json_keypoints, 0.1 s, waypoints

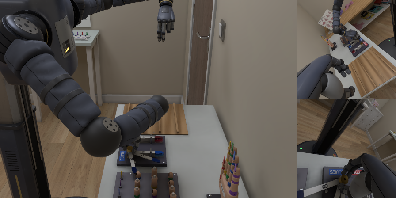R 329 -56 46, 0 1 -100, -88 48 0, 19, tips 15 29 124, 24 63 125, 6 63 125, -10 41 66, -21 39 59. L 428 401 334, 0 0 -100, 0 100 0, 30, tips 15 -24 124, 24 -69 125, 7 -69 125, -10 -40 66, -21 -39 60. Camera 449 -951 699, -5 89 -45, 100 6 0
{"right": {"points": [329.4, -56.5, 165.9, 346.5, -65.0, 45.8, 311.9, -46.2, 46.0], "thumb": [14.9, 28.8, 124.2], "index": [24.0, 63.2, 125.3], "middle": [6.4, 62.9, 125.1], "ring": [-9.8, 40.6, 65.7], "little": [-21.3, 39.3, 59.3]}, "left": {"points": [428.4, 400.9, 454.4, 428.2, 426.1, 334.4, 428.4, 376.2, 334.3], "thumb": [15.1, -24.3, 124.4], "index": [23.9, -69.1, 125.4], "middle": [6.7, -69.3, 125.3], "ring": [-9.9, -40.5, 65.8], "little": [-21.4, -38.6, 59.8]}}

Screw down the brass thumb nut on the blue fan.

{"right": {"points": [328.7, -56.6, 165.6, 338.8, -61.5, 45.5, 318.5, -50.3, 45.6], "thumb": [15.9, 39.5, 121.4], "index": [23.0, 58.2, 124.0], "middle": [6.0, 61.1, 123.6], "ring": [-9.8, 40.6, 63.2], "little": [-21.3, 39.3, 57.4]}, "left": {"points": [428.1, 399.8, 454.4, 427.8, 425.3, 334.5, 428.0, 375.0, 334.4], "thumb": [15.3, -24.4, 124.4], "index": [23.8, -69.9, 125.4], "middle": [6.7, -69.4, 125.3], "ring": [-10.0, -40.5, 65.5], "little": [-21.1, -38.6, 59.9]}}
